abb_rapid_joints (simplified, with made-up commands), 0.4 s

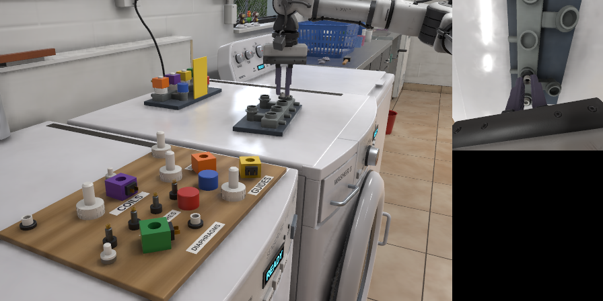R joints 79 101 -84 88 -80 96 -102, 701 -309 76, 0 0 -100, 92 39 0, 13. Torso joints 687. Base. Camera 342 712 317, 43 -83 -36, -89 -46 0
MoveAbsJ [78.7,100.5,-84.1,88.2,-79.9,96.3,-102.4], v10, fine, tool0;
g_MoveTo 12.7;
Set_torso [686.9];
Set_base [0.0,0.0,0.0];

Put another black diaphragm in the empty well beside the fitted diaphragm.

MoveAbsJ [79.0,99.8,-84.7,88.9,-80.5,95.6,-102.2], v30, fine, tool0;
g_MoveTo 8.7;
Set_base [-0.1,0.0,0.0];
